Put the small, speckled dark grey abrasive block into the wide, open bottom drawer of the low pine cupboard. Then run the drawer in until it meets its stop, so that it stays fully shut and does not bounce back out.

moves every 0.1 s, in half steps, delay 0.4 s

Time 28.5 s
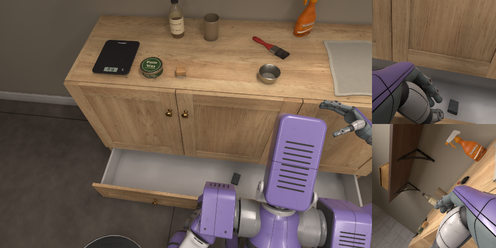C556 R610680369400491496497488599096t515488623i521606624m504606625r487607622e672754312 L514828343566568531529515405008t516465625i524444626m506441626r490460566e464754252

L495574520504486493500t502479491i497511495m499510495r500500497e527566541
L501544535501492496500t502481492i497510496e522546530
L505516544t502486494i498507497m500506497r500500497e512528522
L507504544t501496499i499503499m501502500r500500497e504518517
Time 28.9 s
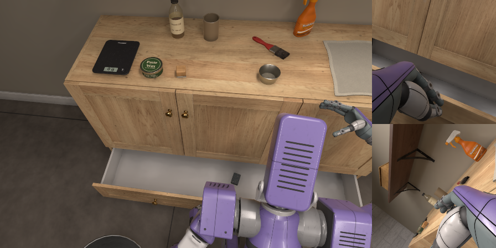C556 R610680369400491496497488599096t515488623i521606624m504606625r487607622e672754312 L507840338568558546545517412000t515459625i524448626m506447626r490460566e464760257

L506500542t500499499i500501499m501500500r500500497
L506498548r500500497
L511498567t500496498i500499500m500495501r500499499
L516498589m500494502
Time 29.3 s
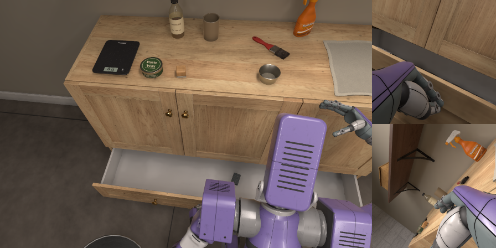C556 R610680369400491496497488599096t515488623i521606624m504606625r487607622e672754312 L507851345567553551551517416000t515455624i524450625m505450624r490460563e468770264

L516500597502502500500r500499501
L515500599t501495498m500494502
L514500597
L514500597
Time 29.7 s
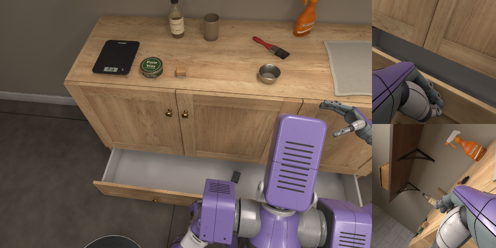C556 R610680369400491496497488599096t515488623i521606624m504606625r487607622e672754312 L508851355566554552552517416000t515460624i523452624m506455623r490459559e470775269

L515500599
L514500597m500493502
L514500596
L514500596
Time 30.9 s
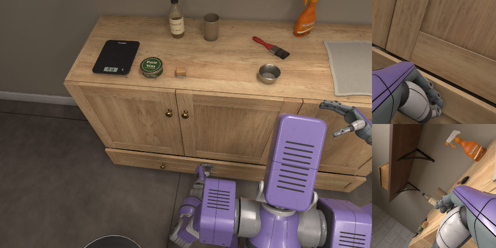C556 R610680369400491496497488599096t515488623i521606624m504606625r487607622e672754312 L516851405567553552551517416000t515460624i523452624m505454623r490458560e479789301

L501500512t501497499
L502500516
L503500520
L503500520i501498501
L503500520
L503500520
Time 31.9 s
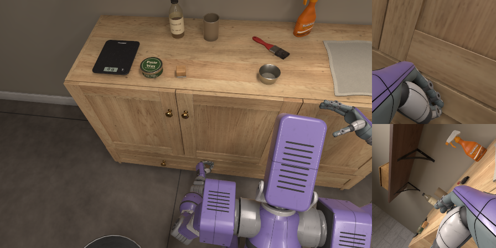C556 R610680369400491496497488599096t515488623i521606624m504606625r487607622e672754312 L516851409567554552552517416000t515460623i524452624m505454622r490458560e480790305

L500500502
hold
hold
hold
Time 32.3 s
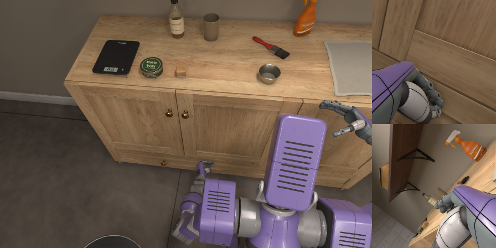C556 R610680369400491496497488599096t515488623i521606624m504606625r487607622e672754312 L516851409566554553552517417000t515460623i524451625m505452623r490458560e481790305

L497494478t501498499i500499500m500495502
L494490452t501500500i500497500m500494502r500501502
L489482431t501509501i501491501m501490501r500501504
L489472422t500508501i501492501m501493501r500501505
L489462422t500511500i500489500m501491500
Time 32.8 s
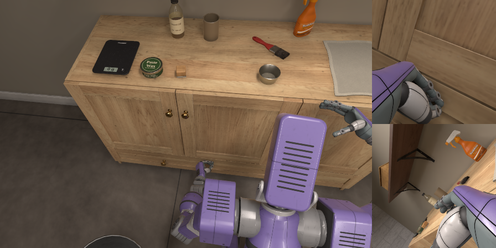C556 R610680369400491496497488599096t515488623i521606624m504606625r487607622e672754312 L516851409567554552551517416000t515459623i524451625m505452623r490458560e480790305

L489456431t500504501i499496500m501497500
L490462443t500507501i499492500m500493500
L494472458t500510500i500489500m500489500
L498484476t500514500i500485500m500485500
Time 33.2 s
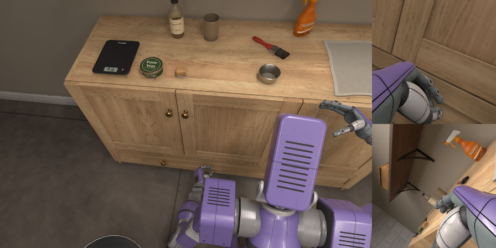C556 R610680369400491496497488599096t515488623i521606624m504606625r487607622e672754312 L514847396567554551551517416008t516465624i525443626m505441625r490460564e477787291

Lt500516500i500484500m500484500
L500500500t499517500i500483500m500483500
Lt499517500i500483500m500483500
Lt500517500i500483500m501483500
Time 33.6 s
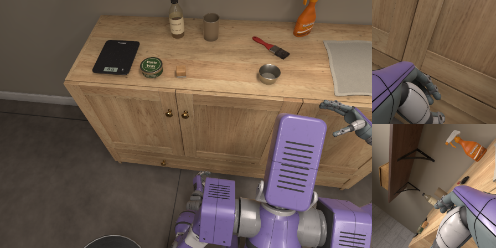C556 R610680369400491496497488599096t515488623i521606624m504606625r487607622e672754312 L512839384567554551551517416027t516474624i524433626m506433625r490460566e475782277

Lt500517499i499488500m500483500
Li499490498
hold
hold
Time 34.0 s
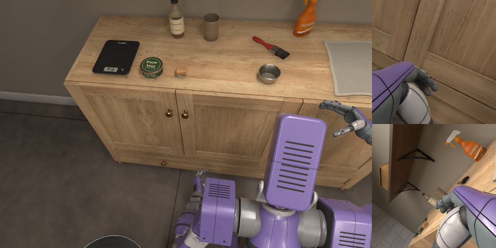C556 R610680369400491496497488599096t515488623i521606624m504606625r487607622e672754312 L512839383567554551551517416069t515495624i524411626m506411626r490460566e475782276

Lt500501500
hold
hold
hold
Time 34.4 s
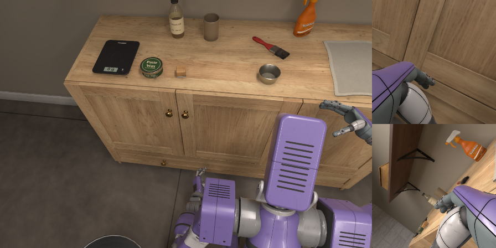C556 R610680369400491496497488599096t515488623i521606624m504606625r487607622e672754312 L512839383567554551551517416096t515511623i523397625m506394626r490460566e475782276

hold
hold
hold
hold
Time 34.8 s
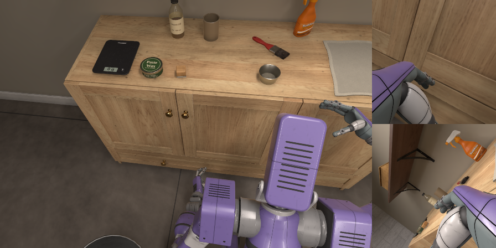C556 R610680369400491496497488599096t515488623i521606624m504606625r487607622e672754312 L512839383567554551551517416096t515512623i523397625m506394626r490460566e475782276

hold
hold
hold
hold
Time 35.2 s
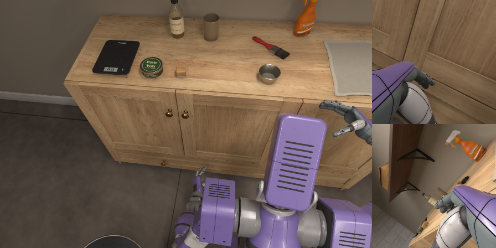C556 R610680369400491496497488599096t515488623i521606624m504606625r487607622e672754312 L512839383567554551551517416096t515512623i523397625m506394626r490460566e475782276

done
